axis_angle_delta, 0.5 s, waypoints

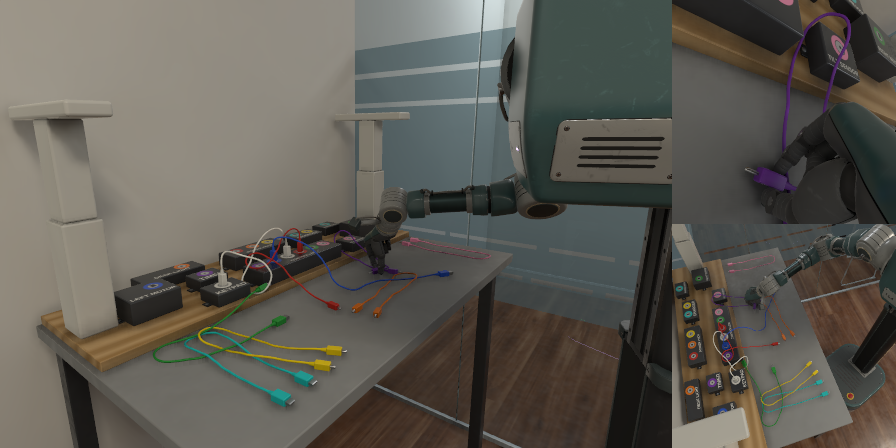R 383 -528 16, -11 -9 -99, 64 -77 0, 6, tips 17 32 125, 16 62 125, 7 44 65, -10 43 58, -22 42 53. Base. Camera 154 533 402, 31 -92 -23, -95 -31 -1

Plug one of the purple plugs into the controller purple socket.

position: 0.0 0.0 0.0; rotation: -0.22 -0.98 0.01 0.1; gripper: 1.2; thumb: -0.1 -0.4 0.0; index: -0.1 0.4 0.0; middle: 0.0 0.1 0.7; ring: 0.0 0.0 0.6; little: 0.1 -0.2 0.5
base: 0.0 0.1 0.0
